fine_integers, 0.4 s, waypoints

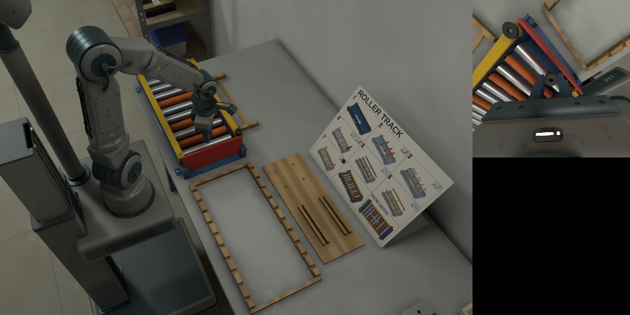R 362 62 939, 0 -1 -100, -56 -83 0, 26. Base. Camera 86 -785 1967, 25 56 -79, 91 -41 0
36150,6163,93896,29976,-9251,45,2599,0,0,0

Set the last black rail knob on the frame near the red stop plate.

36147,6204,93882,29974,-9249,40,1620,-1645,3,-33
